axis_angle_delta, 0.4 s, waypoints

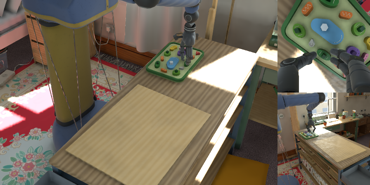R 634 187 54, 0 0 -100, -69 73 0, 42, tips 0 -34 176, 15 29 178, -15 32 178. Base. Camera 1455 -1329 1185, -47 62 -63, 79 61 1

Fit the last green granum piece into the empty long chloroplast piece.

position: 0.0 0.1 5.3; gripper: 4.0; thumb: 0.0 0.2 0.0; index: 0.0 0.1 0.0; middle: 0.0 -0.2 0.0
